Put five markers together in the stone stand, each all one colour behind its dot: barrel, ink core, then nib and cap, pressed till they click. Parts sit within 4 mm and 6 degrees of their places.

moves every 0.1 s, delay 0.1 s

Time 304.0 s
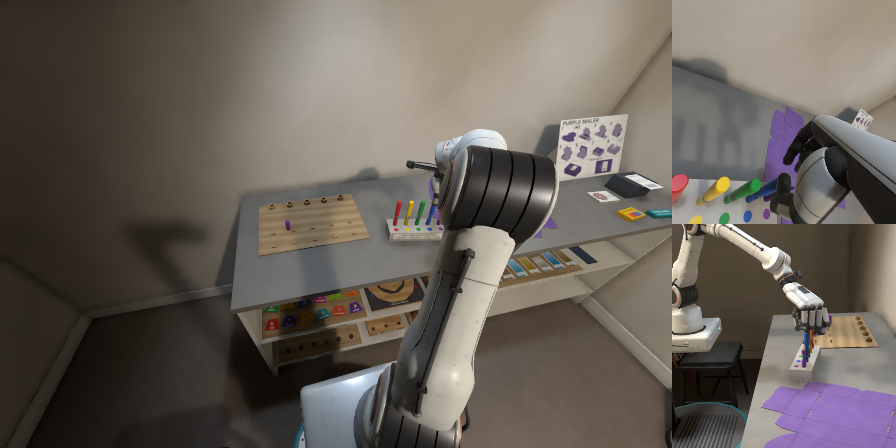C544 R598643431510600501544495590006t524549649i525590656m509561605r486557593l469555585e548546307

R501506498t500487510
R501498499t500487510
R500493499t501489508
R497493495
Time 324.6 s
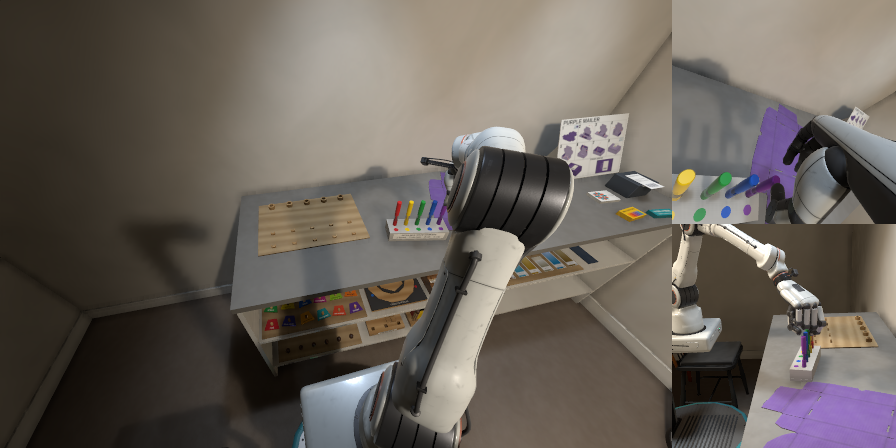C544 R607639427510599501545495589020t525535660i525591657m509561605r486557593l470555584e550545305

R498509496t500507496
R499515499
R500516500
R500511499t500501499
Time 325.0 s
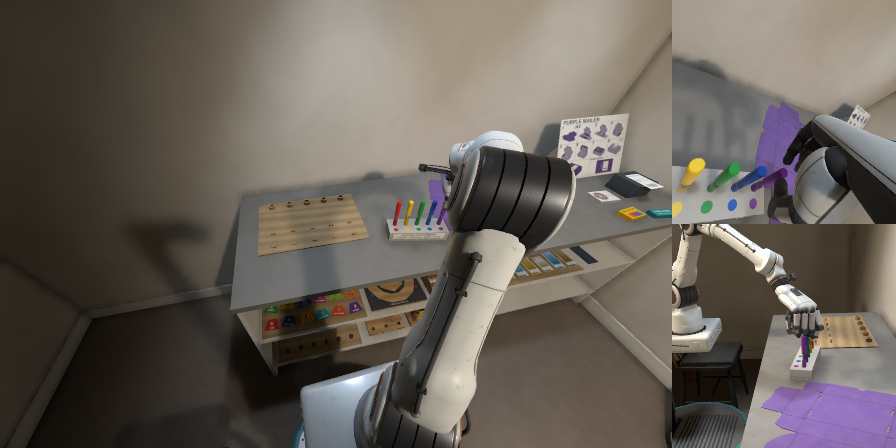C544 R606644426510599501545495589012t525542655i525591657m509561605r486557593l470555584e550545304

hold
hold
hold
Rt499501500i500497500
Rt499504500i500495500
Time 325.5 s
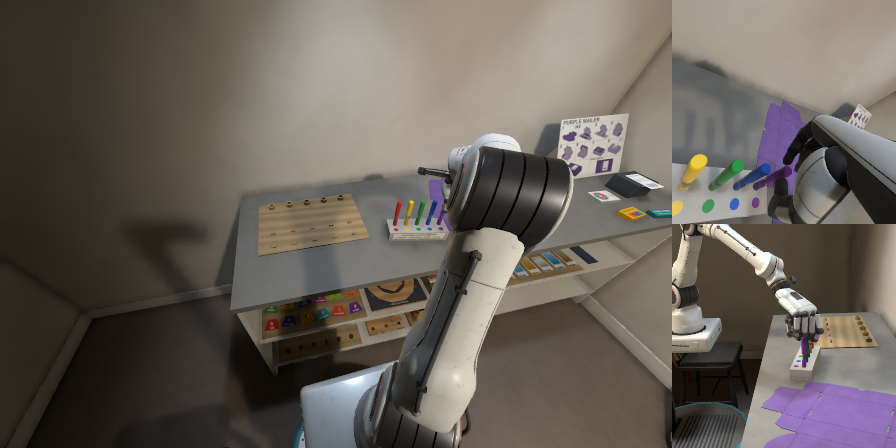C544 R606646426510599501545495589011t525543654i525591657m509561605r486557593l470555584e550545305

Rt500504500i501494499
Rt500504500i500494499
Ri500495500
Rt500502500i500495500
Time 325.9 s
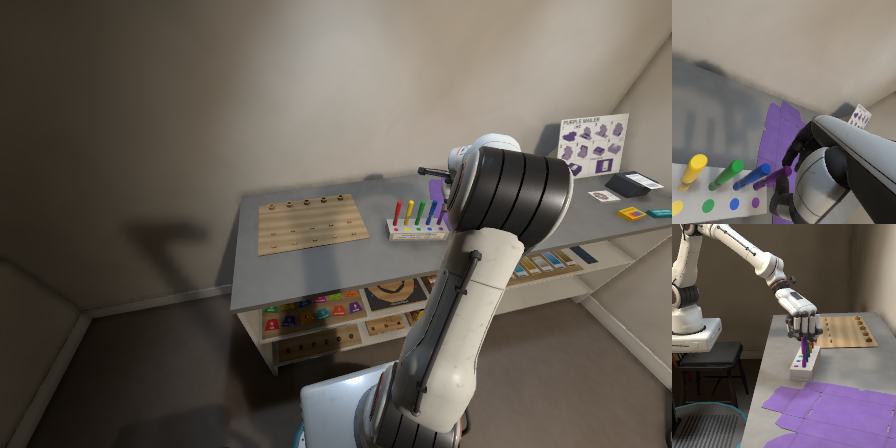C544 R606646426510599501545495589004t524547654i525585656m509561605r486557593l470555584e550545305

Rt500503500i501495500
Rt500500499i500498498
Rt501502498i501497497m500501497r500500497l501501498
Rt501504497i501496497m500500495r500500496l501501496
Rr500500496
